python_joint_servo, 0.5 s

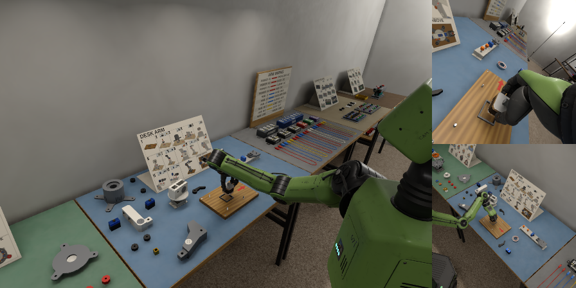R joints 26 42 72 -114 99, 426 -572 89, -2 -1 -100, -56 -83 2, 36, tips 15 20 124, 24 71 125, 6 71 125, -10 42 56. Torso joints 712. Base. Camera 337 424 826, 14 -87 -46, -98 -19 6
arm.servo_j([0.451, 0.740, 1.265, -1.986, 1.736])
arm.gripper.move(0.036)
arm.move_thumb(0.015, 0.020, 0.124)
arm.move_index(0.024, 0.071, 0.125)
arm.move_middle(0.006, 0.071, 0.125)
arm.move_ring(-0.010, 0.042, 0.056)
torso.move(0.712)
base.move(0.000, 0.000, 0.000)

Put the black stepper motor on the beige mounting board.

arm.servo_j([0.453, 0.742, 1.262, -1.986, 1.733])
arm.gripper.move(0.022)
arm.move_thumb(0.017, 0.048, 0.116)
arm.move_index(0.022, 0.057, 0.121)
arm.move_middle(0.006, 0.057, 0.121)
arm.move_ring(-0.010, 0.043, 0.056)
base.move(-0.001, 0.000, 0.002)
